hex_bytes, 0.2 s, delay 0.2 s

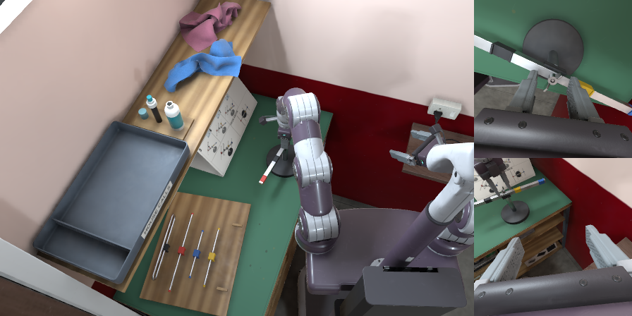R 455 1141 702, -48 57 66, 76 -10 64, 94. L 77 1311 850, 1 100 0, 26 0 97, 45. Base. Camera 1475, -8 86 51, 100 9 0

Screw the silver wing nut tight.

8008008008008008000008047FF7FD800804267842800800800
